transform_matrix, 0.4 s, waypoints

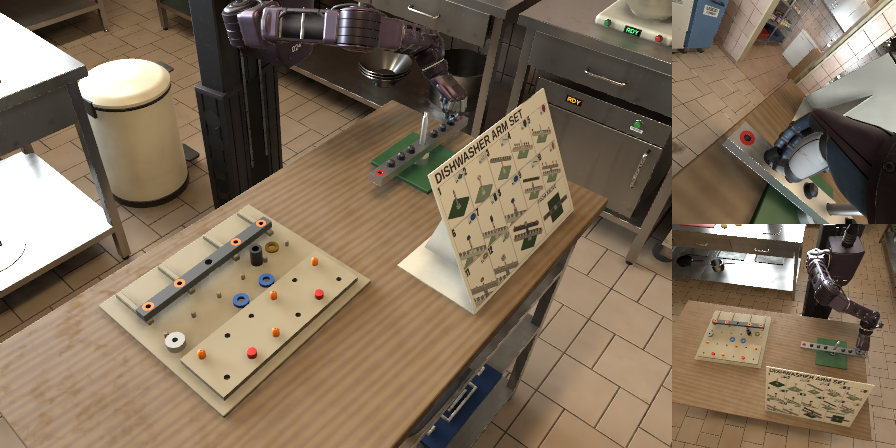R 538 61 80, 5 -7 -100, 99 -13 6, 8, tips 14 28 103, 19 53 105, 5 46 105, -9 36 47, -18 35 43. Base. Camera 938 -1228 913, -36 64 -68, 86 51 1
matrix: 0.139 0.989 0.055 0.538 0.989 -0.135 -0.068 0.061 -0.059 0.063 -0.996 0.080; gripper: 0.008; thumb: 0.014 0.028 0.103; index: 0.019 0.053 0.105; middle: 0.005 0.046 0.105; ring: -0.009 0.036 0.047; little: -0.018 0.035 0.043
base: 0.000 0.000 0.000

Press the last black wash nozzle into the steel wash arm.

matrix: 0.139 0.989 0.054 0.538 0.989 -0.135 -0.068 0.060 -0.060 0.063 -0.996 0.080; gripper: 0.000; thumb: 0.012 0.039 0.100; index: 0.018 0.041 0.101; middle: 0.005 0.044 0.104; ring: -0.008 0.034 0.048; little: -0.018 0.034 0.043
